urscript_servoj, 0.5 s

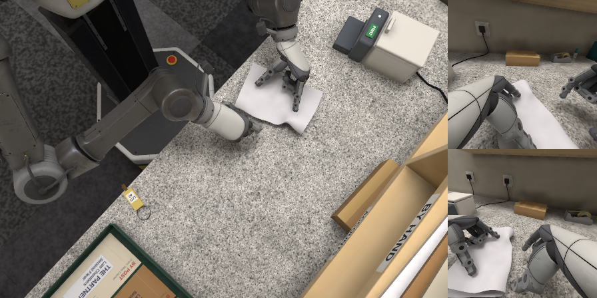R joints 22 31 -66 124 -1 -69 93, 469 18 64, -1 49 -87, 100 0 -1, 44, tips 12 10 134, 16 92 135, 7 47 80, -11 44 71. L joints 22 57 -71 120 -10 -40 121, 490 128 38, 5 -61 -79, -99 -12 3, 72, tips 9 9 133, 16 -110 135, 7 -47 80, -11 -44 71. Torso joints 850. Camera 623 -233 953, -15 17 -97, 75 66 -1
servoj([0.3848, 0.5417, -1.1574, 2.1616, -0.0211, -1.2060, 1.6213]) # right
rq_move(147) # right
set_thumb([0.012, 0.010, 0.134]) # right
set_index([0.016, 0.092, 0.135]) # right
set_middle([0.007, 0.047, 0.080]) # right
set_ring([-0.011, 0.044, 0.071]) # right
servoj([0.3806, 0.9945, -1.2478, 2.1005, -0.1677, -0.6974, 2.1059]) # left
rq_move(79) # left
set_thumb([0.009, 0.009, 0.133]) # left
set_index([0.016, -0.110, 0.135]) # left
set_middle([0.007, -0.047, 0.080]) # left
set_ring([-0.011, -0.044, 0.071]) # left
set_torso([0.850])

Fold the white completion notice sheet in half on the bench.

servoj([0.3881, 0.6511, -1.0431, 2.1512, 0.1376, -1.0247, 1.6023]) # right
rq_move(122) # right
set_thumb([0.011, 0.002, 0.134]) # right
set_index([0.016, 0.100, 0.135]) # right
servoj([0.4193, 1.0128, -1.2516, 2.1749, -0.1171, -0.7628, 2.0913]) # left
rq_move(78) # left
set_thumb([0.008, 0.010, 0.133]) # left
set_ring([-0.011, -0.043, 0.071]) # left
